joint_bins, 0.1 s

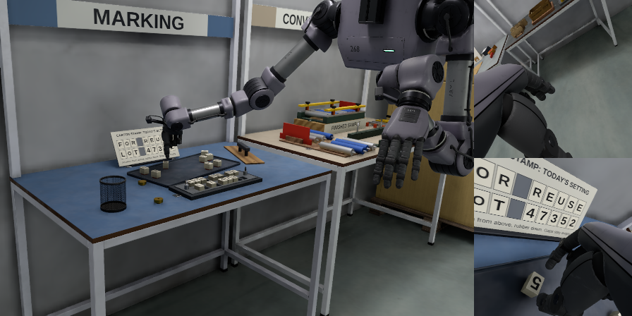R joints 23 30 48 -8 -82 103, 415 -660 65, 0 1 -100, -45 -89 -1, 20, tips 15 22 124, 23 71 125, 5 43 74, -11 40 66, -27 37 59. L joints -4 7 139 -9 -101 23, 381 330 260, 1 0 -100, -91 -42 -1, 96, tips 15 12 123, 26 -105 124, 5 -106 125, -16 -106 122, -40 -102 103. Torso joints 509. Base. Camera 1109 854 501, -54 -80 -26, -83 55 5

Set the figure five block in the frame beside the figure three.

132 127 121 126 131 128 56 128 128 128 128 128 128 128 128 128 128 128 128 128 128 128 129 127 128 127 128 127 255 128 128 128 128 128 128 128 128 128 128 128 128 128 128 128 128 128 128 128
